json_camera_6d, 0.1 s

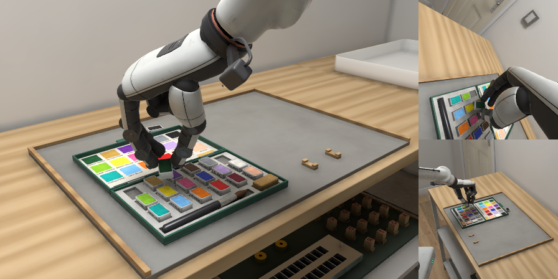R -63 20 602, 0 77 64, -96 -18 22, 14, tips 22 49 176, 34 84 179, 9 84 177, -14 59 84, -31 58 76. Base. Camera 339, -1 -91 -41
{"arm": {"position": [-0.063, 0.020, 0.602], "rotation": [-0.283, 0.611, -0.740, -0.959, -0.178, 0.219], "gripper": 0.014, "thumb": [0.022, 0.049, 0.176], "index": [0.034, 0.084, 0.179], "middle": [0.009, 0.084, 0.177], "ring": [-0.014, 0.059, 0.084], "little": [-0.031, 0.058, 0.076]}, "base": [0.000, 0.000, 0.000]}

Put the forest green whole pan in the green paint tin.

{"arm": {"position": [-0.074, 0.022, 0.603], "rotation": [-0.180, 0.619, -0.765, -0.983, -0.148, 0.112], "gripper": 0.000, "thumb": [0.024, 0.055, 0.175], "index": [0.033, 0.079, 0.178], "middle": [0.009, 0.085, 0.177], "ring": [-0.014, 0.060, 0.084], "little": [-0.030, 0.058, 0.076]}, "base": [0.000, 0.000, 0.000]}
